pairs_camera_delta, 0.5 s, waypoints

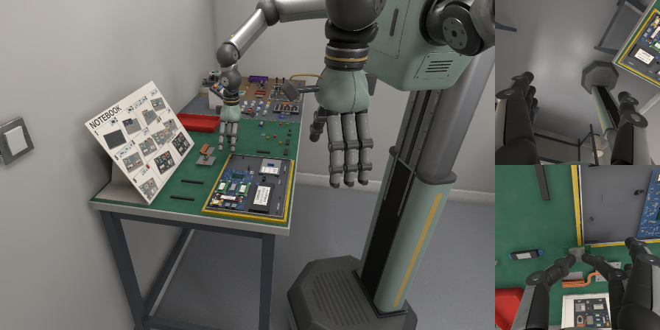R -60 -100 1212, -1 85 52, -20 51 -84, 8, tips 0 -12 145, 23 78 144, 0 14 147, -23 84 143. L 142 -21 535, 0 86 52, -17 -51 84, 126, tips 0 76 145, 23 -74 147, 0 -74 147, -23 -74 147. Base. Camera 620, 0 -85 -52

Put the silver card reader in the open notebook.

R: position x=+120 y=+74 z=-119 rotation rx=-0.1 ry=+0.1 rz=-0.2 grip=-8 thumb thumb_x=+0 thumb_y=+8 thumb_z=-4 index index_x=+0 index_y=+1 index_z=+0 middle middle_x=+0 middle_y=-13 middle_z=-5 ring ring_x=+0 ring_y=+0 ring_z=+0 | L: position x=+0 y=+1 z=+0 rotation rx=+0.1 ry=+0.0 rz=+0.0 | base forward=+0 left=+0 turn_left=+0.0
